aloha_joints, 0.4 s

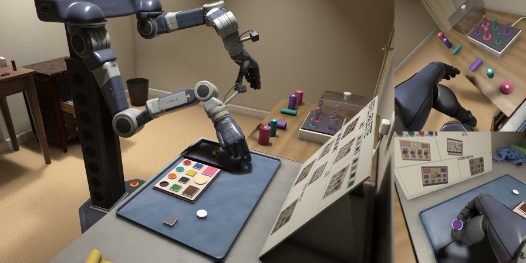R joints 10 32 -19 81 -18 -74 80, 646 -233 38, 43 23 -87, 49 -87 1, 12, tips 16 27 125, 15 64 126, 7 43 71, -10 40 63, -21 40 57. L joints 0 102 -97 63 75 -98 125, 584 5 182, 7 -22 -97, -47 -87 16, 96, tips 15 12 123, 21 -106 124, 4 -106 125, -13 -107 122, -28 -104 102. Torso joints 526. Base. Camera 794 -1065 529, -32 84 -44, 93 36 1
[0.007, 1.772, -1.687, 1.094, 1.314, -1.708, 2.184, 1.00, 0.015, 0.012, 0.123, 0.021, -0.106, 0.124, 0.004, -0.106, 0.125, -0.013, -0.107, 0.122, -0.028, -0.104, 0.102, 0.168, 0.563, -0.333, 1.418, -0.308, -1.298, 1.394, 0.12, 0.016, 0.027, 0.125, 0.015, 0.064, 0.126, 0.007, 0.043, 0.071, -0.010, 0.040, 0.063, -0.021, 0.040, 0.057, 0.526, 0.000, 0.000, 0.000]

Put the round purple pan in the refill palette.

[0.007, 1.772, -1.687, 1.093, 1.314, -1.707, 2.184, 1.00, 0.015, 0.012, 0.123, 0.021, -0.106, 0.124, 0.004, -0.106, 0.125, -0.013, -0.107, 0.122, -0.028, -0.104, 0.102, 0.313, 0.419, -0.271, 1.690, -0.269, -1.373, 1.218, 0.00, 0.015, 0.030, 0.124, 0.015, 0.061, 0.125, 0.007, 0.043, 0.070, -0.010, 0.041, 0.062, -0.021, 0.040, 0.057, 0.526, 0.000, 0.000, 0.000]
